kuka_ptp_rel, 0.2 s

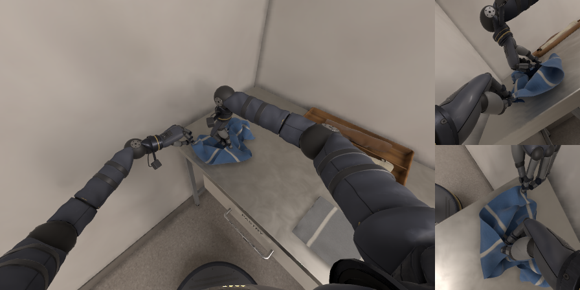R joints 69 18 -72 66 68 -90 -10, 577 -123 905, -34 -48 -81, 48 65 -59, 0, tips 15 37 126, 17 51 126, 7 43 68, -10 40 60, -21 40 54. L joints 38 26 -44 74 108 -35 -70, 630 30 901, 30 -56 -77, -37 68 -63, 0, tips 13 -46 123, 22 -51 126, 3 -48 124, -13 -47 122, -27 -49 109. Torso joints 730. Base. Head -8 49. Camera 128 -12 1439, 65 -10 -75, -15 -99 0

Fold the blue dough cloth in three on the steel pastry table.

R: PTP_REL {A1 -0.58, A2 2.40, A3 1.13, A4 4.04, A5 -0.19, A6 1.03, A7 2.61}
R: SET_middle({middle_x 0.0, middle_y 0.0, middle_z -1.0})
R: SET_ring({ring_x 0.1, ring_y 1.0, ring_z -1.5})
R: SET_little({little_x -0.5, little_y -0.2, little_z -1.6})
L: PTP_REL {A1 0.01, A2 0.03, A3 -0.07, A4 0.12, A5 -0.09, A6 0.09, A7 0.13}
